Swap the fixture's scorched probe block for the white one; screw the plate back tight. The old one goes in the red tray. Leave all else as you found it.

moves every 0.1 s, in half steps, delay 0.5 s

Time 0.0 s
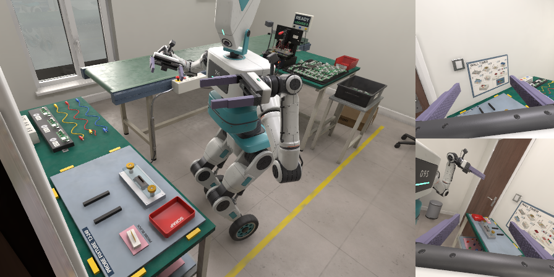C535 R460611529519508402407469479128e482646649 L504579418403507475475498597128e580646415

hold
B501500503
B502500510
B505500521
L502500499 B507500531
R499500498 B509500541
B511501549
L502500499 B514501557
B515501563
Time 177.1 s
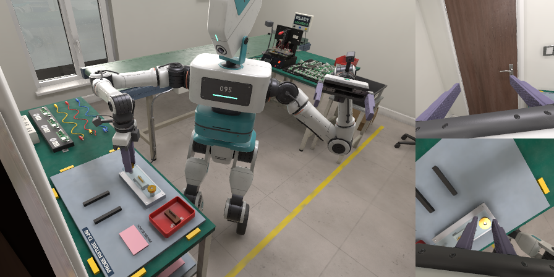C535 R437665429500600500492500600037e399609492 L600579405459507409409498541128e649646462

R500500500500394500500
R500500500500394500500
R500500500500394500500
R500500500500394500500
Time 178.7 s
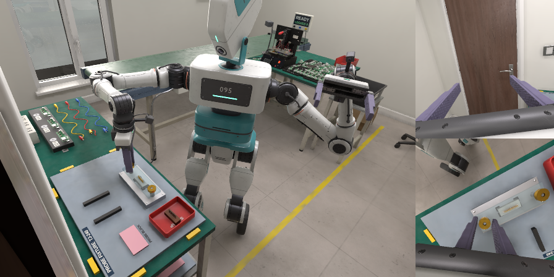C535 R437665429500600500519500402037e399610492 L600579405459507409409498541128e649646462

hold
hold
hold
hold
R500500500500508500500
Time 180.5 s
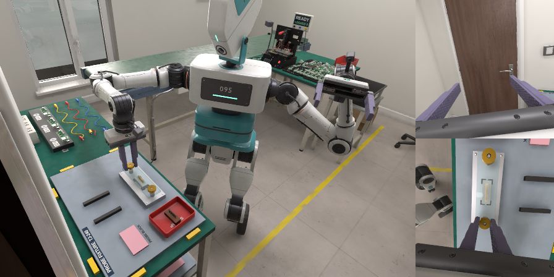C535 R437665429500600500415500447027e399610492 L600579405459507409409498541128e649646462

R500500500500602500500
R500500500500602500500
R500500500500600500500
R500500500500600500500e500494500
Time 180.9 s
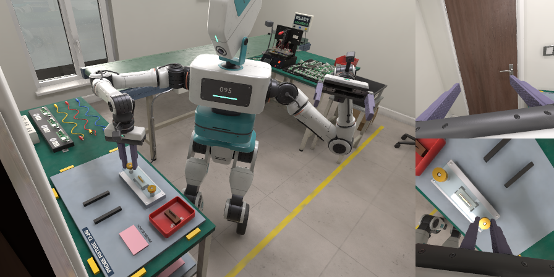C535 R437665429500600500402500521027e399609492 L600579405459507409409498541128e649646462

R500500500500594500500
R500500500500558500500
R500500500500522500500
hold
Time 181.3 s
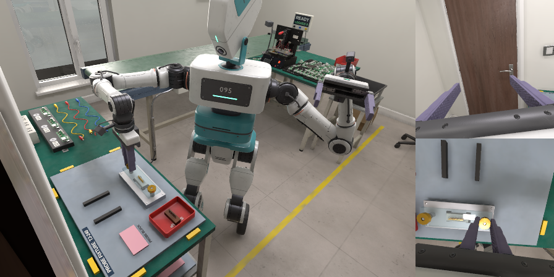C535 R437665429500600500445500584027e399610492 L600579405459507409409498541128e649646462

hold
R500500500500510500500
R500500500500516500500
R500500500500512500500
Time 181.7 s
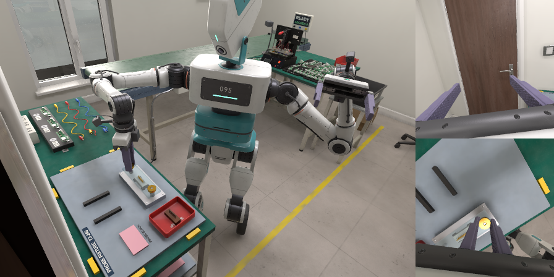C535 R437665429500600500504500600027e399609492 L600579405459507409409498541128e649646462

hold
hold
R500500500500504500540
R500500500500504500540
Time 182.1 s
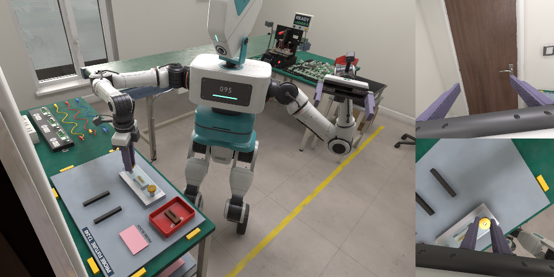C535 R437665429500600500508500600027e399609492 L600579405459507409409498541128e649646462

R500500500500504500540
R500500500500504500540
R500500500500504500540
R500500500500502500526
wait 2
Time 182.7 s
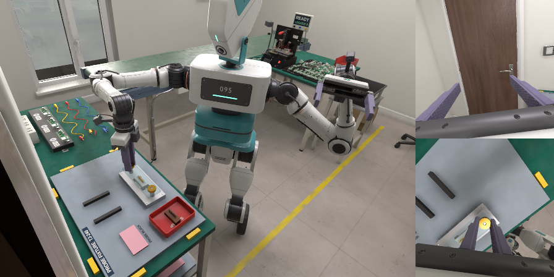C535 R437665429500600500512500599027e399610492 L600579405459507409409498541128e649646462

R500492500
R500478500
R500458500498498501500
R501438502494494502500
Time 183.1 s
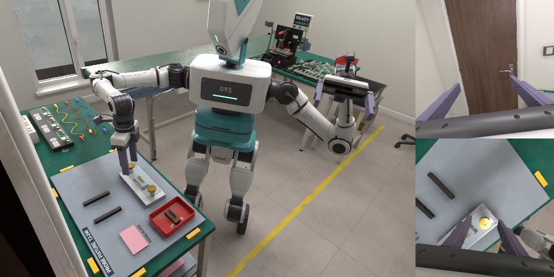C535 R437665429500600500513500599068e399610492 L600579405459507409409498541128e649646462

R503428508485484506500
R504428512475472514500
R506436515469464519500
R505446516467462520500
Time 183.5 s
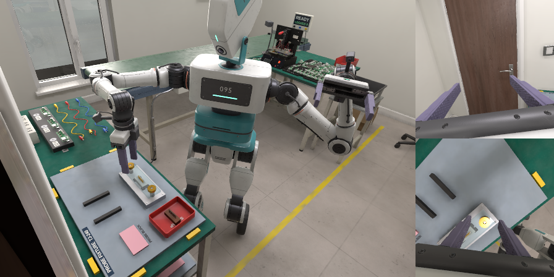C535 R437662429500600500513500599070e399609492 L600579405459507409409498541128e649646462

R505452516470462523500
R506456515469464526500
R506460515472468526500
R505464514477472525500
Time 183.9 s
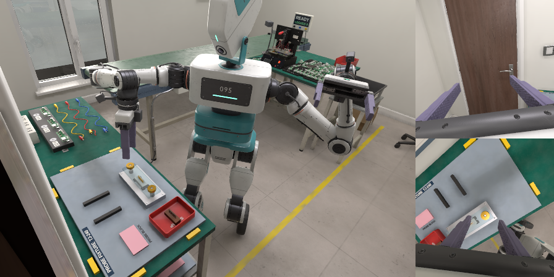C535 R438646431494599484497515599070e398604495 L600579405459507409409498541128e649646462

R504474509485480519500
hold
R500500500498498501500
hold
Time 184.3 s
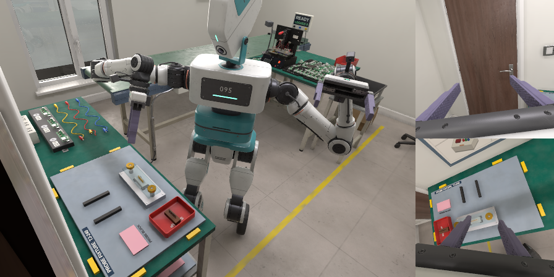C535 R439636434484589458465535587070e395602505 L600579405459507409409498541128e649646462

hold
R500500500
hold
hold
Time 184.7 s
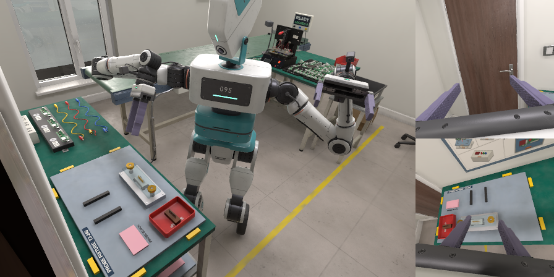C535 R440631436480582447451538578070e394601510 L600579405459507409409498541128e649646462

hold
hold
hold
hold
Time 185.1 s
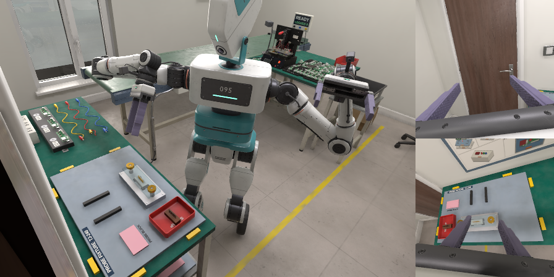C535 R440632436480582447451538578070e394602510 L600579405459507409409498541128e649646462

hold
hold
hold
hold
